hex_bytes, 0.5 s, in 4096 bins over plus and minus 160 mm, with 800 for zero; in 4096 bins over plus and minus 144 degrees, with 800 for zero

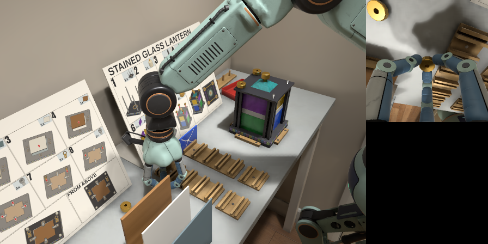R -63 568 542, 0 100 0, 76 0 65, 20, tips 0 -18 146, 16 9 146, -16 9 147. Base. Camera 1396, -2 58 81, 100 3 0

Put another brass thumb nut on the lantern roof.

769BB5622803800583F54800800800800800800800800800800800800
